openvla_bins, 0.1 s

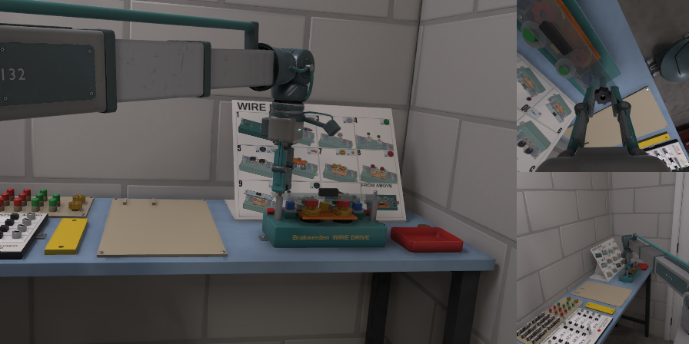R 47 22 1054, -7 98 18, -37 15 -92, 25. Base. Camera 331, 6 -98 -19

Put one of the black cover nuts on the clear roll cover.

128 128 128 125 168 136 42 128 128 128
